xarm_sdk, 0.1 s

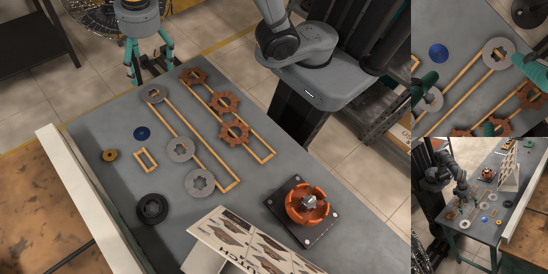R 546 -206 180, 2 0 -100, -8 -100 0, 112. Base. Camera 787 338 752, -34 -39 -85, -79 62 3
arm.set_servo_cartesian([545.8, -206.3, 179.8, -179.8, -1.0, -4.5])
arm.set_gripper_position(744)
base.move(0.0, 0.0, 0.0)

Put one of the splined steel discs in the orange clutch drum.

arm.set_servo_cartesian([541.2, -214.0, 180.2, -180.1, -0.2, 4.5])
arm.set_gripper_position(664)
base.move(0.0, 0.3, 0.0)
